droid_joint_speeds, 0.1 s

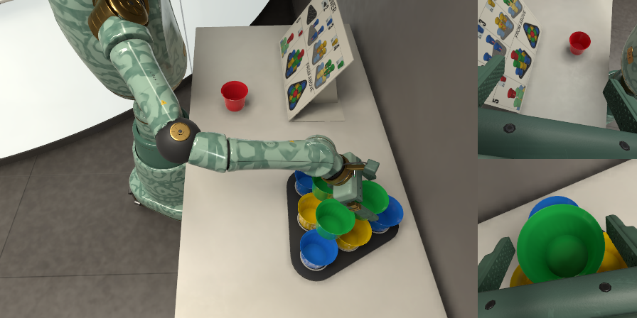R joints 49 66 -54 71 -136 40 18, 596 -580 159, 72 -19 -66, -26 -97 0, 102. L joints 71 63 -35 112 -88 103 -74, 389 213 444, 4 -76 -65, -99 5 -11, 110. Torso joints 426. Base. Camera 249 -931 899, 4 55 -83, 100 -9 -1

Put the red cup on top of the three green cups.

[0.00, 0.00, 0.00, 0.00, 0.00, 0.00, 0.00, 0.07, 0.00, 0.00, 0.00, 0.00, 0.00, 0.00, 0.00, 0.00, 0.000, 0.000, 0.000, 0.00]
